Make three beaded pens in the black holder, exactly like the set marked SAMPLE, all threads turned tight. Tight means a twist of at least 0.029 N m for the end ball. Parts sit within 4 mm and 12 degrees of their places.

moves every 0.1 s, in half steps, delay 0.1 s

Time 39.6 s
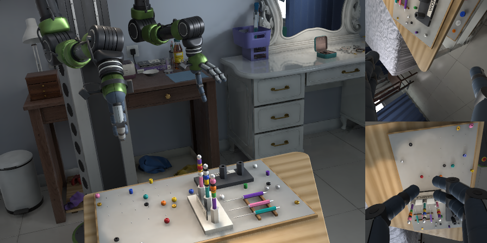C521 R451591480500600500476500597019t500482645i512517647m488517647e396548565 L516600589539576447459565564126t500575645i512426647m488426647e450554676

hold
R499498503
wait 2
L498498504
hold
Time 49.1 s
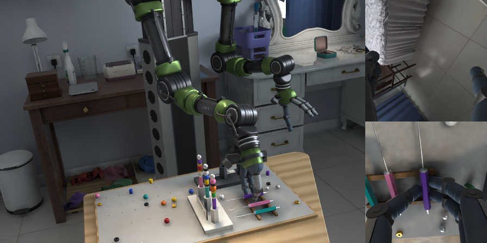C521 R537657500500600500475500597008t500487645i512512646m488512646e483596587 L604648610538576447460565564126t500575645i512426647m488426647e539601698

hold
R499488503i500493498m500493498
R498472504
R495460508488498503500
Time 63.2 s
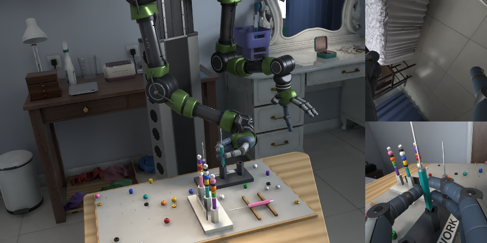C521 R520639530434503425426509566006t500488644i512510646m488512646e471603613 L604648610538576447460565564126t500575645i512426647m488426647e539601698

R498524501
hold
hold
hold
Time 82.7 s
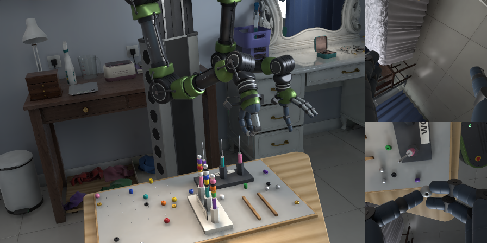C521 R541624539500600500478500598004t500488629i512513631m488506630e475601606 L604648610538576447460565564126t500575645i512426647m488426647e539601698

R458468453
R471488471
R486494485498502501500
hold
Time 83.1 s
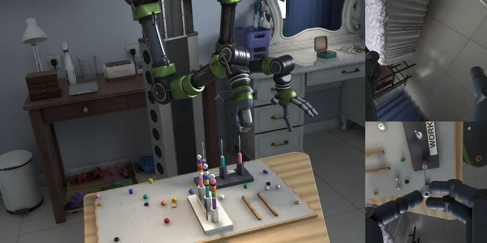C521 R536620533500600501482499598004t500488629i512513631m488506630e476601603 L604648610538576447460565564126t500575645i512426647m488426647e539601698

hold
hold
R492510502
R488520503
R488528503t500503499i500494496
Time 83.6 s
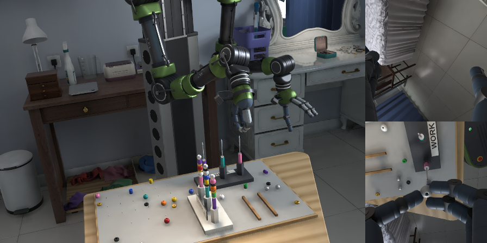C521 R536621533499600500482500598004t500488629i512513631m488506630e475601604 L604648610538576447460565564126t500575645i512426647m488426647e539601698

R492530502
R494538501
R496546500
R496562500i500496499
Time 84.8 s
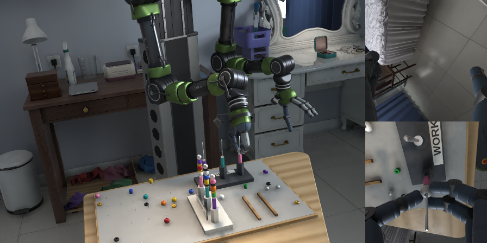C521 R534639532499600500482500598005t500487629i512513630m488506630e471602608 L604648610538576447460565564126t500575645i512426647m488426647e539601698

hold
Rt500502499i500497499
Rt500500501i500499500
Rt500498500i500501500m500502500
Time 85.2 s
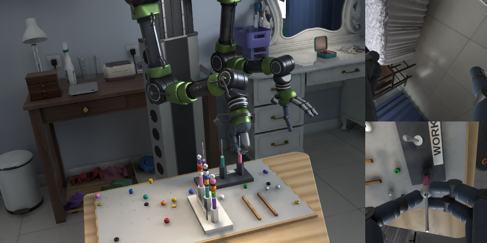C521 R534639532499600500482500598005t500487629i512513631m488506630e471602608 L604648610538576447460565564126t500575645i512426647m488426647e539601698

Rt500497500i500503500m500503500
Rt500496499i500504499m500505500
Rt500493500i500508500m500511501
Rt500495500i500505500m500510501
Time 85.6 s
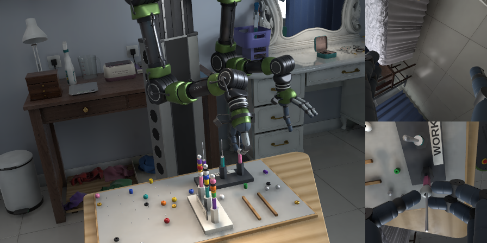C521 R534639532499600500482500598012t500484629i512516630m488510630e471602608 L604648610538576447460565564126t500575645i512426647m488426647e539601698

Ri500502500
Rm500504500
hold
R498484501
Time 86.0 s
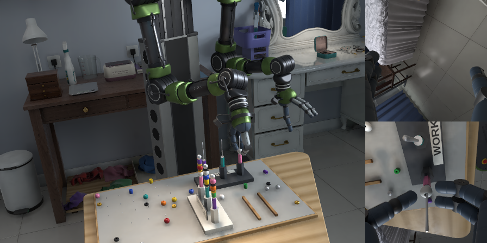C521 R534639532499600500482500598022t500480629i512520630m488519630e471602608 L604648610538576447460565564126t500575645i512426647m488426647e539601698

R498460501
R501426497
R507396491500496500500
R525400471500492500500
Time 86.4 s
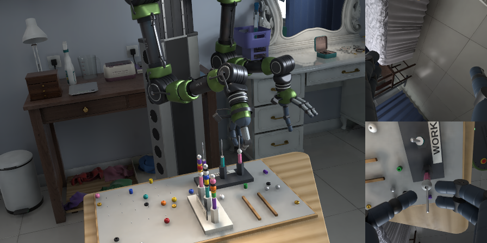C521 R534630532500600500482500598023t500480629i512519630m488519630e472602606 L604648610538576447460565564126t500575645i512426647m488426647e539601698

R551434442500486500500
R573484415500480500500
R584530402500478500500
R585562401499476498500
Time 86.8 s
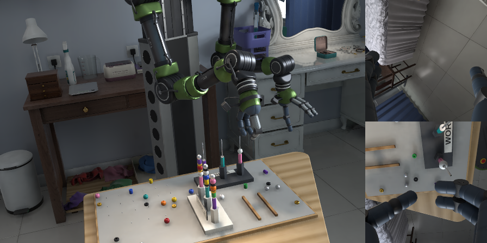C521 R544624521499600500473500596023t500480629i512519630m488519630e482598596 L604648610538576447460565564126t500575645i512426647m488426647e539601698

R585578403499476498500
R583586405499476498500
R581590406499476498500
R580590407498476497500
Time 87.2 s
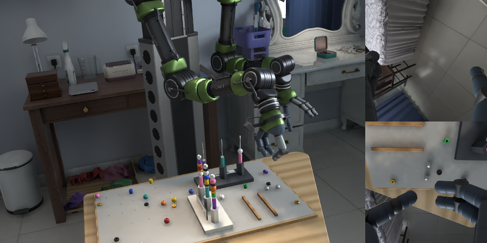C521 R557637506499600501461499592023t500480629i512519630m488519630e492592584 L604648610538576447460565564126t500575645i512426647m488426647e539601698

R579592409498478497500
R565586425498482497500
R546578447498488497500
R525560471
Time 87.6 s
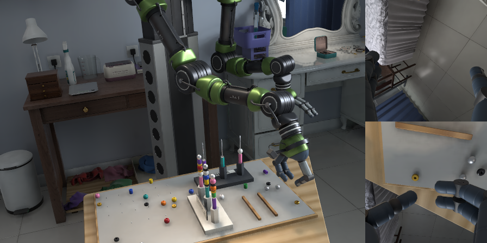C521 R567651493499600501452499587023t500480629i512519630m488519630e502581572 L604648610538576447460565564126t500575645i512426647m488426647e539601698

R512536488
hold
R500506500
hold
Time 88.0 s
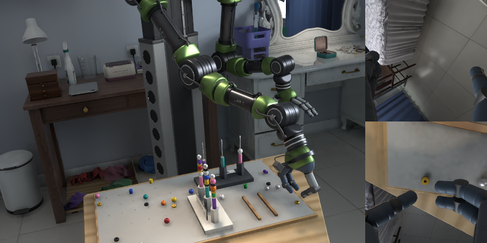C521 R569655491500600500451500587023t500480629i512519630m488519630e504578569 L604648610538576447460565564126t500575645i512426647m488426647e539601698

hold
hold
R498516501500498500500
R499532503
R499538503
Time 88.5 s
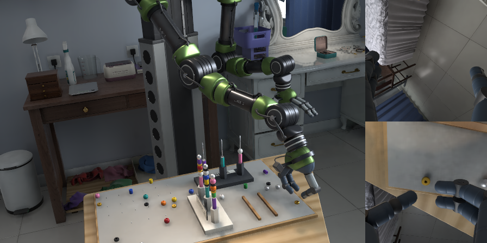C521 R569656491500600500450500587023t500480629i512519630m488519630e505577568 L604648610538576447460565564126t500575645i512426647m488426647e539601698

R499534503
R499522503
hold
hold
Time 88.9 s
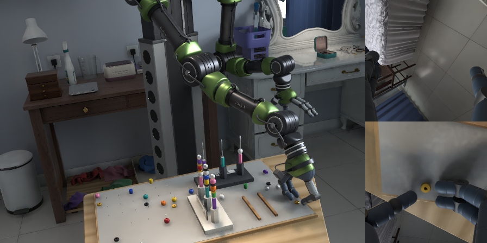C521 R569662491500600500450500586023t500480629i512519630m488519630e506575567 L604648610538576447460565564126t500575645i512426647m488426647e539601698

hold
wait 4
Rt500504500i500495500m500495500
hold
Rt500504500
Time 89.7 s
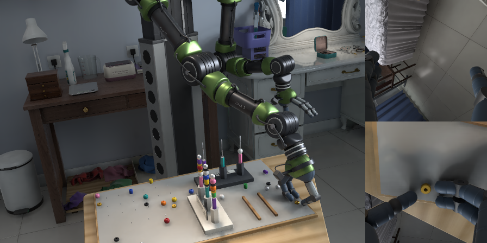C521 R569662491500600500450500587019t500481629i512517630m488517630e506575567 L604648610538576447460565564126t500575645i512426647m488426647e539601698

Rt500504500i500495500m500495500
Rt500504500i500495500m500495500
Rt500504500i500495500m500495500
Rt500504500i500495500m500495500
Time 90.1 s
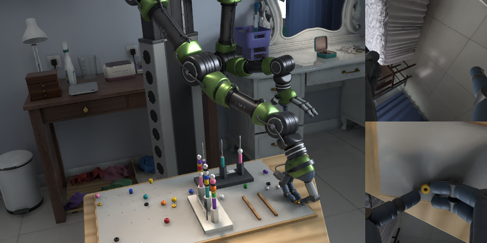C521 R569662491500600500450500586009t500485629i512512630m488512630e506575567 L604648610538576447460565564126t500575645i512426647m488426647e539601698

Rt500504500i500495500m500495500
Rt500499500i500501500m500495500
Rt500501500i500499499m500500499
Rt500502499i500497498m500500499
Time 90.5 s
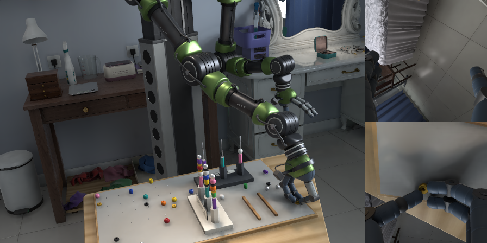C521 R569662491500600500450500586004t500487629i512510631m488506630e506575567 L604648610538576447460565564126t500575645i512426647m488426647e539601698

Rt500503499m500500499
R497494502
R497486502
R497482502
Ri500498499
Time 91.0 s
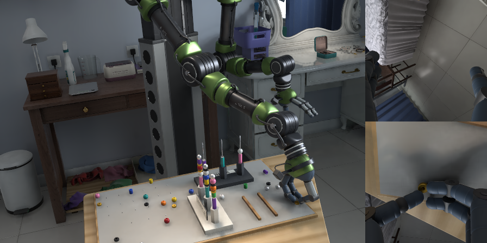C521 R569661492500600500450500586002t500488629i512509630m488506630e505576568 L604648610538576447460565564126t500575645i512426647m488426647e539601698

hold
hold
hold
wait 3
R498496501
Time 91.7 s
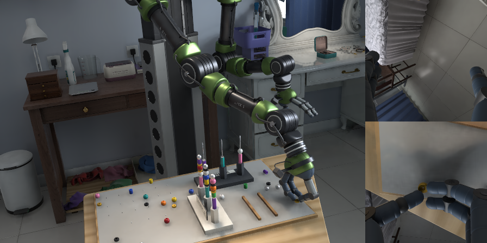C521 R569660492500600500450500586002t500488629i512509631m488506630e505577568 L604648610538576447460565564126t500575645i512426647m488426647e539601698

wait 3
R498504501
R498510501
R498510501
hold
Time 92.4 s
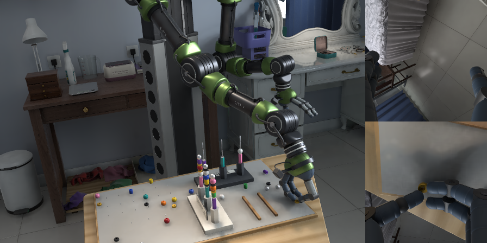C521 R569661491500600500450500586002t500488629i512509631m488506630e506576567 L604648610538576447460565564126t500575645i512426647m488426647e539601698

hold
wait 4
R498500504
hold
hold
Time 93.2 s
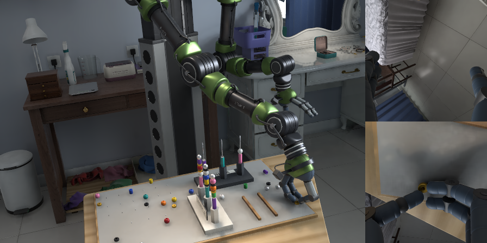C521 R569662492500600500450500586002t500488629i512509631m488506630e506576567 L604648610538576447460565564126t500575645i512426647m488426647e539601698

hold
Rt500501499
Rt500501500i500499500
Rt500499500i500501500m500501500
Rt500498500i500502500m500503500
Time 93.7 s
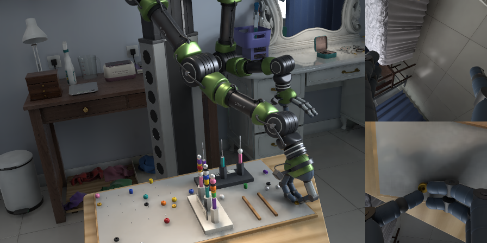C521 R569662492500600500450500586003t500488629i512509631m488506629e506576567 L604648610538576447460565564126t500575645i512426647m488426647e539601698

Rt500496500i500504500m500504500
Rt500495500i500505500m500505500
Rt500493501i500508500m500510501
Ri500507500m500509501
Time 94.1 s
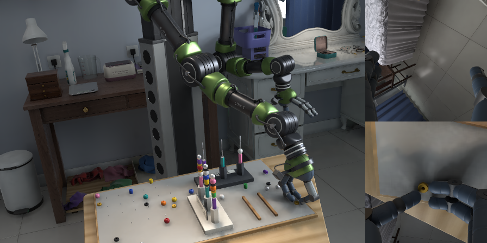C521 R569662492500600500450500586013t500483629i512515631m488512630e506576567 L604648610538576447460565564126t500575645i512426647m488426647e539601698

Rm500507501
hold
R498496501
R498484501
R498470501
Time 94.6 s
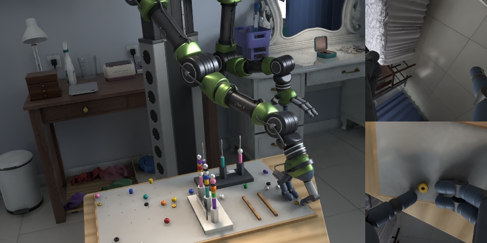C521 R569662492500600500450500586022t500480629i512519631m488519631e505576567 L604648610538576447460565564126t500575645i512426647m488426647e539601698

R499462503
R499460503
R499472503
R498482501
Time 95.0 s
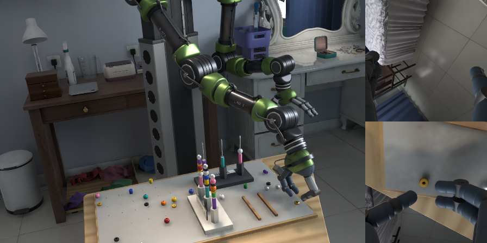C521 R569657492500600500450500586022t500480630i512520631m488519631e504578569 L604648610538576447460565564126t500575645i512426647m488426647e539601698

hold
hold
hold
R497516499
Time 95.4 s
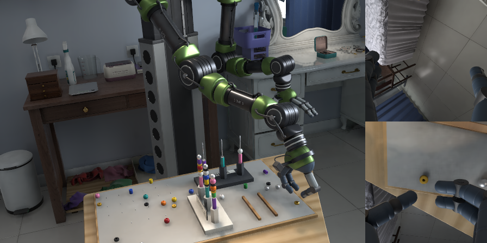C521 R569655492500600500450500586022t500480630i512520631m488519631e504578569 L604648610538576447460565564126t500575645i512426647m488426647e539601698

R498532497
R497540495499500503500
R498534497
R497522499
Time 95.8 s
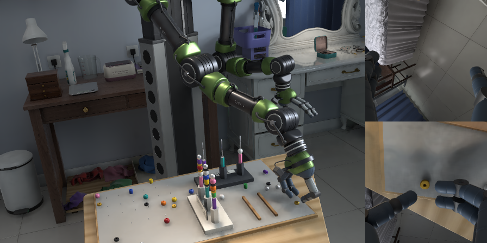C521 R569660491499600500450500587022t500480630i512520631m488519631e506575567 L604648610538576447460565564126t500575645i512426647m488426647e539601698

hold
hold
hold
hold
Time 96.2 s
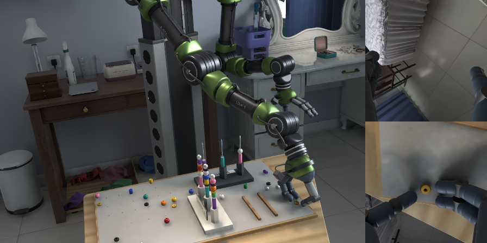C521 R569662491499600500450500586023t500479629i512520631m488519631e507574566 L604648610538576447460565564126t500575645i512426647m488426647e539601698

Rt500504500i500496500m500496500
Rt500505500i500495500m500495500
Rt500505500i500495500m500495500
Rt500505500i500495500m500495500
Rt500505500i500495500m500495500
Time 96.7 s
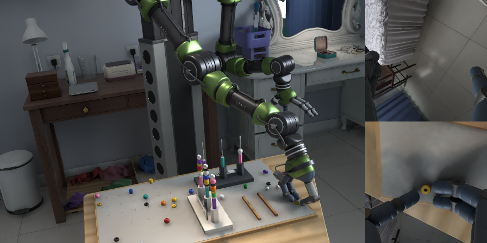C521 R569662491499600500450500586013t500484629i512515631m488514631e507574566 L604648610538576447460565564126t500575645i512426647m488426647e539601698

Rt500505500i500495500m500495500
Rt500505500i500495500m500495500
Rt500501500i500499500m500495500
Rt500499500i500500499m500495500
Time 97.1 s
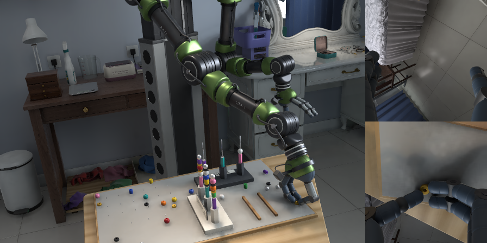C521 R569662491499600500450500586004t500489630i512511632m488509631e507574566 L604648610538576447460565564126t500575645i512426647m488426647e539601698

Rt500502498i500497498m500500499
Rt500504498i500496498m500500498
hold
Rm500499499
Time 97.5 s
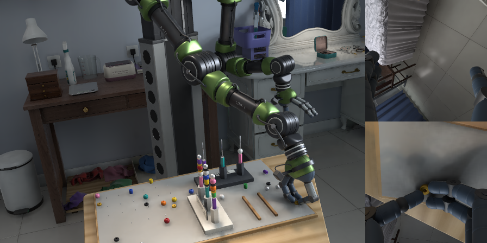C521 R569662491499600500450500586002t500489629i512511631m488507629e507574566 L604648610538576447460565564126t500575645i512426647m488426647e539601698

R498490501
R499484503i500495498
R499484503
R498488504
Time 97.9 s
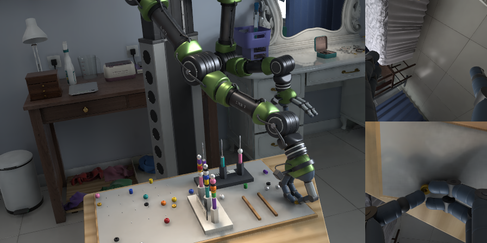C521 R569661491499600500450500586001t500490629i512512632m488506629e506575567 L604648610538576447460565564126t500575645i512426647m488426647e539601698

hold
hold
Rt500502500i500495497
R498498501t500501500i500496497m500501501
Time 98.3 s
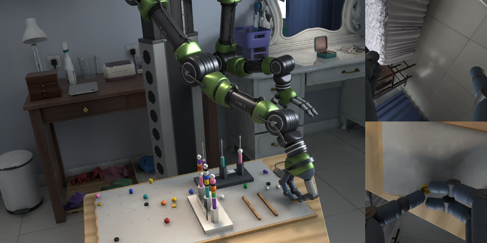C521 R569660491499600500450500586001t500490629i512512632m488506629e506576567 L604648610538576447460565564126t500575645i512426647m488426647e539601698

R498500501
R498504501
R498510501
R498510501
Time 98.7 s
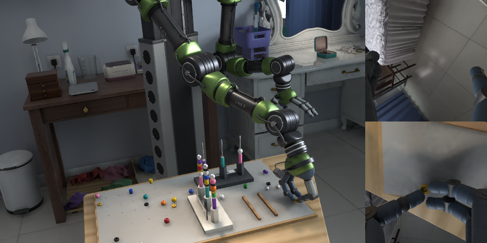C521 R569660491499600500450500586002t500490629i512511631m488506630e506575567 L604648610538576447460565564126t500575645i512426647m488426647e539601698

hold
hold
hold
hold
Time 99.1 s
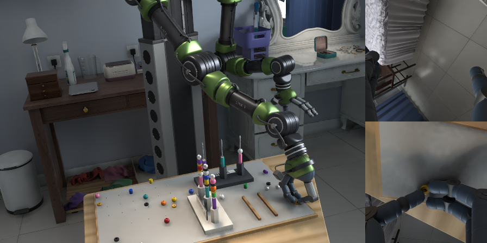C521 R569662491499600500450500586002t500490629i512511631m488506630e506575566 L604648610538576447460565564126t500575645i512426647m488426647e539601698

Rt500501500i500498499
Rt500501500i500499500
Rt500498500i500502500m500502500
Rt500497500i500503500m500503500
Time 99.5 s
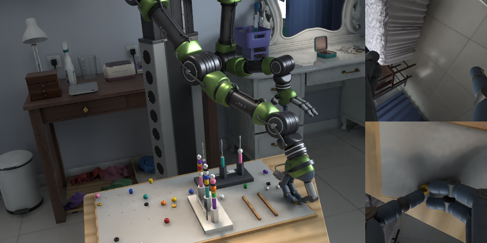C521 R569662491499600500450500586003t500489630i512512631m488507630e506574566 L604648610538576447460565564126t500575645i512426647m488426647e539601698

Rt500495500i500505500m500505500
Rt500492500i500508500m500510501
Rt500493500i500506500m500510501
hold
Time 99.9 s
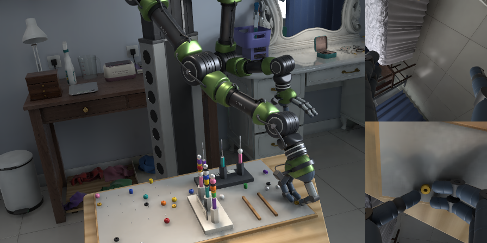C521 R569662491499600500450500586018t500482630i512519631m488515630e506575566 L604648610538576447460565564126t500575645i512426647m488426647e539601698

Ri500501499
hold
R498490501m500501500
R499476503
R499466503
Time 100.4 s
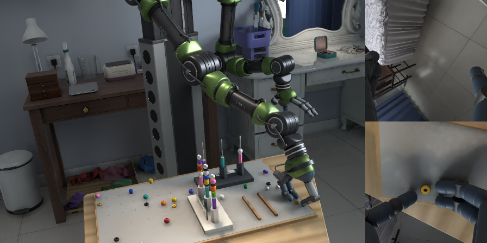C521 R569661491499600500450500586022t500480630i512520630m488519631e506575567 L604648610538576447460565564126t500575645i512426647m488426647e539601698

R499460503
R498466501
R498476501
hold
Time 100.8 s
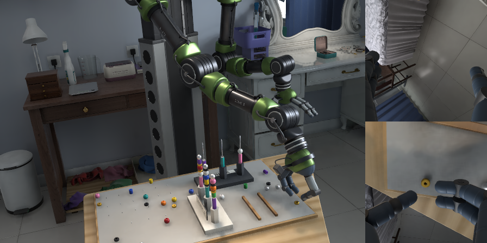C521 R569656491499600500450500586023t500480630i512520630m488519631e505577568 L604648610538576447460565564126t500575645i512426647m488426647e539601698

hold
hold
hold
R499516503501500497500
R499532503
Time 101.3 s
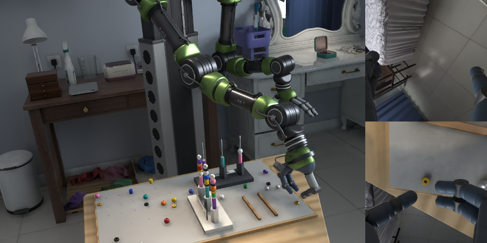C521 R569655491499600500450500586023t500480630i512520630m488519631e504577569 L604648610538576447460565564126t500575645i512426647m488426647e539601698

R499540503
R499534503
R499522503
hold
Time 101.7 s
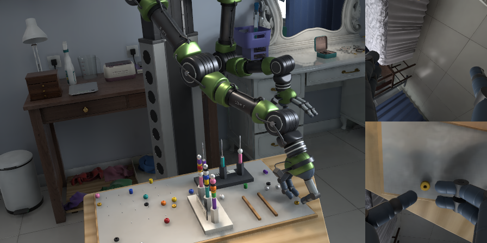C521 R569661491500600500450500586023t500480630i512520630m488519631e506575567 L604648610538576447460565564126t500575645i512426647m488426647e539601698

hold
hold
hold
Rt500504500i500496500m500496500
Rt500505500i500495500m500495500
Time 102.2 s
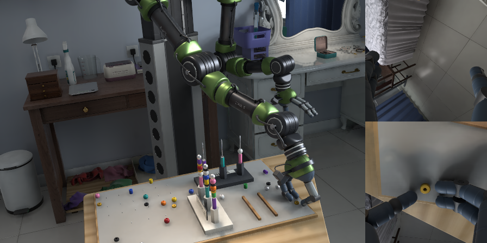C521 R569662491500600500450500586022t500480629i512520630m488519631e506575567 L604648610538576447460565564126t500575645i512426647m488426647e539601698

R498498501t500505500m500495500
Rt500505500i500495500m500495500
Rt500505500i500495500m500495500
Rt500505500i500495500m500495500
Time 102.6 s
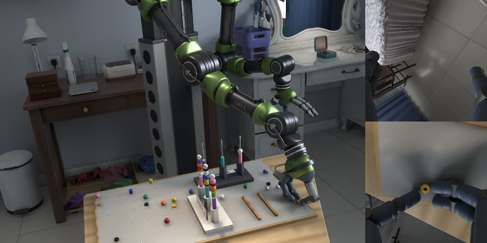C521 R569662491500600500450500586012t500485629i512515630m488514631e506575566 L604648610538576447460565564126t500575645i512426647m488426647e539601698

Rt500505500i500495500m500495500
Rt500502500i500498500m500495500
Rt500499500i500500499m500495500
Rt500501499i500498499m500500499
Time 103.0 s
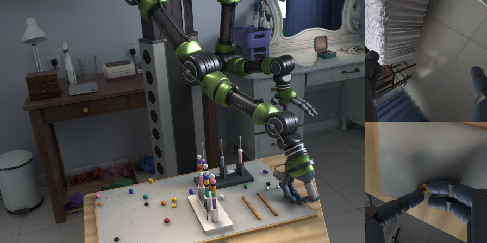C521 R569662491500600500450500586003t500489630i512511631m488508631e506575566 L604648610538576447460565564126t500575645i512426647m488426647e539601698

Rt500504498i500497499m500499499
Ri500497499m500500499
hold
R497492502i500496498m500499499
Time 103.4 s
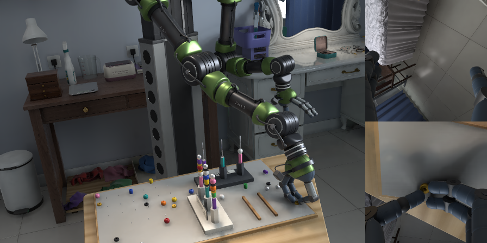C521 R569662491500600500450500586002t500490629i512511631m488507630e506575566 L604648610538576447460565564126t500575645i512426647m488426647e539601698

R498484504i500495498
hold
hold
R498492501
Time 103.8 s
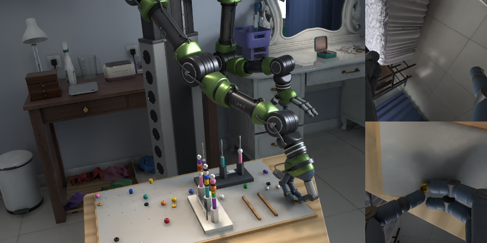C521 R569660491500600500450500587001t500490629i512511631m488506629e505576567 L604648610538576447460565564126t500575645i512426647m488426647e539601698

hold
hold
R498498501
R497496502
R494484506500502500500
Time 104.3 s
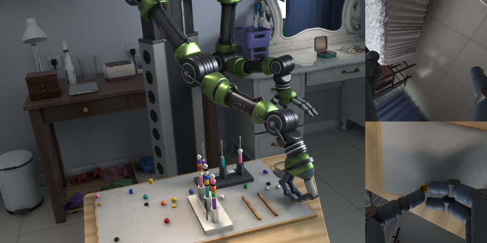C521 R569660491500600500450500586001t500490629i512511631m488506629e505576567 L604648610538576447460565564126t500575645i512426647m488426647e539601698

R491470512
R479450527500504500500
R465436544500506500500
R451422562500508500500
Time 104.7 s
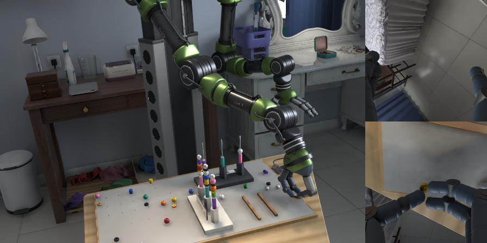C521 R567655493500600500451500587001t500490629i512511631m488506629e501582573 L604648610538576447460565564126t500575645i512426647m488426647e539601698

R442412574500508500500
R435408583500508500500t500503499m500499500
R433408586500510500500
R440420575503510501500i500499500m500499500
